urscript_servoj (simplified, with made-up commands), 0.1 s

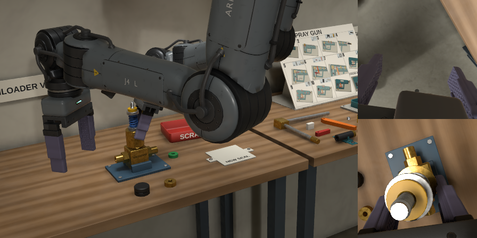R joints 10 -8 35 75 -28 -70 135, 500 -312 962, 29 24 -93, 62 -79 0, 49. L joints 6 -3 -20 95 -4 -102 24, 440 90 1072, 0 0 -100, 0 -100 0, 94. Torso joints 729. Base. Camera -50 794 1421, 34 -88 -33, -94 -34 -5
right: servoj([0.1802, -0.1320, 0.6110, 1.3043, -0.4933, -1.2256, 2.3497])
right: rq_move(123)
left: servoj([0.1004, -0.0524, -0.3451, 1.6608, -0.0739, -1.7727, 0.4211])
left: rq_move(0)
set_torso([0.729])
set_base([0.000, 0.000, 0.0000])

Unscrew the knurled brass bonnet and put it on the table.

right: servoj([0.3216, -0.0252, 0.6651, 1.0729, -0.7582, -1.3449, 2.0811])
right: rq_move(151)
left: servoj([0.1007, -0.0519, -0.3442, 1.6611, -0.0742, -1.7738, 0.4204])
set_base([0.000, 0.000, 0.0001])
